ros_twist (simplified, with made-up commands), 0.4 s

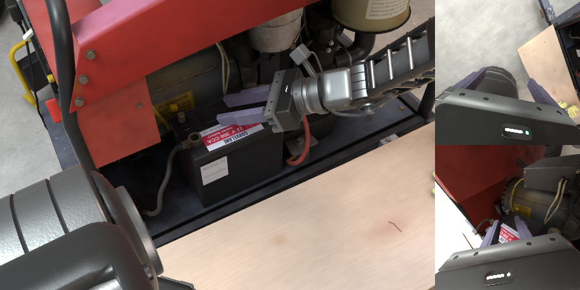R 587 -620 238, 91 5 -40, 6 -100 1, 39. L 456 -75 474, 0 0 -100, 0 -100 0, 110. Camera 360 -23 903, 25 -59 -77, -95 -31 -7

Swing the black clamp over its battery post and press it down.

right_twist: {linear: {x: 0.054, y: 0.086, z: -0.021}, angular: {x: 0.00, y: 0.03, z: 0.24}}
right_gripper: {position: 0.039}
left_twist: {linear: {x: 0.000, y: 0.000, z: 0.000}, angular: {x: 0.00, y: 0.00, z: 0.00}}
left_gripper: {position: 0.110}
